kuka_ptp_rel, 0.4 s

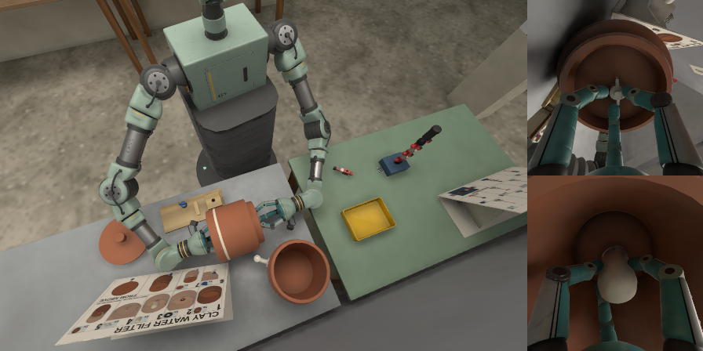R joints 43 51 -69 63 -36 89 48, 492 -229 97, 11 99 0, 22 -2 97, 42, tips 0 -27 145, 27 13 144, -29 -8 142. L joints 43 12 -57 61 -62 68 -46, 505 -120 97, -11 -99 0, 95 -10 31, 25, tips 0 20 148, 17 -10 147, -18 -13 147. Torso joints 330. Base. Camera 680 -217 1008, -33 21 -92, 48 88 3

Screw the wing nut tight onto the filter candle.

R: PTP_REL {A1 -0.01, A2 0.02, A3 0.01, A4 0.05, A5 0.01, A6 -0.03, A7 0.01}
R: GRIP(26.6)
R: SET_thumb({thumb_x 0.0, thumb_y 1.4, thumb_z -0.7})
L: GRIP(20.2)
L: SET_index({index_x -5.2, index_y 3.8, index_z 0.1})
L: SET_middle({middle_x -2.6, middle_y -1.4, middle_z 0.2})
